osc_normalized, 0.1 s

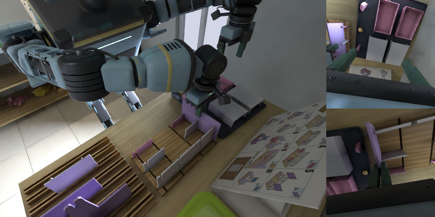R 531 107 875, 0 0 -100, 0 -100 0, 4. L 495 292 999, 0 0 -100, 10 99 0, 110. Base. Camera 746 -237 1322, -53 43 -73, 66 75 -4

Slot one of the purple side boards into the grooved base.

[0.000, 0.000, -0.013, 0.000, 0.000, 0.000, 1.00, 0.000, 0.000, 0.000, 0.000, 0.000, 0.000, -1.00, 0.000, 0.000, 0.000]
